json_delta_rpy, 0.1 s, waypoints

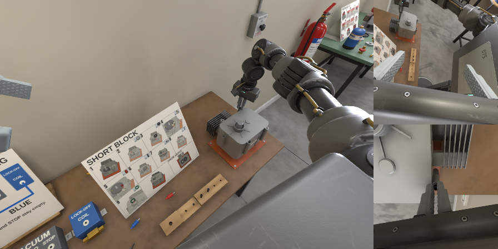R 564 -570 173, 1 0 -100, 91 41 1, 8. L 332 68 664, -13 -81 -56, -96 -3 26, 110. Base. Camera 118 -36 805, 57 -30 -77, -47 -88 0

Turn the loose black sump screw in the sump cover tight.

{"right": {"position": {"x": 0.6, "y": 0.5, "z": 0.3}, "rotation": {"roll": -0.1, "pitch": 0.0, "yaw": -2.0}, "grip": 0.14}, "left": {"position": {"x": -0.1, "y": 0.0, "z": 0.0}}}
